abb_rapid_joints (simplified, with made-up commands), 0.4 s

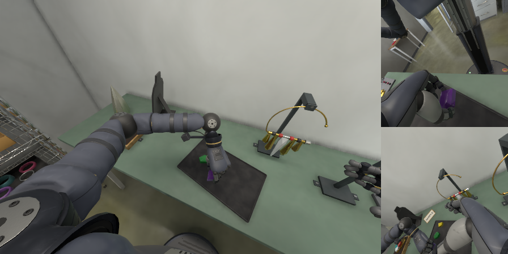R joints -33 45 65 142 -72 65 -115, 334 -279 356, 20 94 -28, 95 -26 -16, 96, tips 15 -12 123, 21 106 124, 4 106 125, -13 107 122, -28 104 102. L joints 71 26 -84 98 109 -80 -77, 384 15 109, 0 0 -100, 82 57 0, 23, tips 15 -20 125, 15 -74 125, 7 -44 66, -10 -41 59, -22 -41 54. Torso joints 834. Base. Camera 128 26 618, 68 22 -70, 31 -95 0
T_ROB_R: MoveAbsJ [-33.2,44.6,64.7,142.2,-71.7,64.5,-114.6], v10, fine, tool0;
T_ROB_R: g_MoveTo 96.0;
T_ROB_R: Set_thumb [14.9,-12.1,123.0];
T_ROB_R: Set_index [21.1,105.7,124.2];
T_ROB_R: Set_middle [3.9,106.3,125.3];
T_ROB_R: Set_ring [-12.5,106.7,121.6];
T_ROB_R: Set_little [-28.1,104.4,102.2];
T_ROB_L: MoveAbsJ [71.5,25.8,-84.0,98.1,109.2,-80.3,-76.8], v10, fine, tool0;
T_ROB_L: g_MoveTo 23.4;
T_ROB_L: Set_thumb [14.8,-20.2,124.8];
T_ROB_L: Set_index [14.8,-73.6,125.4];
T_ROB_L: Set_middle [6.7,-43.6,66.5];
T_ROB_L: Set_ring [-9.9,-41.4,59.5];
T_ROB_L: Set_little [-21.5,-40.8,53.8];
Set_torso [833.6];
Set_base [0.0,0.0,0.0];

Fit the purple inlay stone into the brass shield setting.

T_ROB_R: MoveAbsJ [-33.2,44.5,64.8,142.2,-71.7,64.6,-114.7], v10, fine, tool0;
T_ROB_R: Set_thumb [14.9,-12.0,123.1];
T_ROB_L: MoveAbsJ [69.6,47.5,-82.1,107.4,107.9,-68.7,-64.7], v300, fine, tool0;
T_ROB_L: g_MoveTo 8.7;
T_ROB_L: Set_thumb [15.0,-27.3,123.9];
T_ROB_L: Set_index [15.0,-67.0,124.6];
T_ROB_L: Set_middle [6.6,-43.6,66.4];
T_ROB_L: Set_ring [-10.0,-41.5,59.3];
T_ROB_L: Set_little [-21.1,-40.8,53.8];
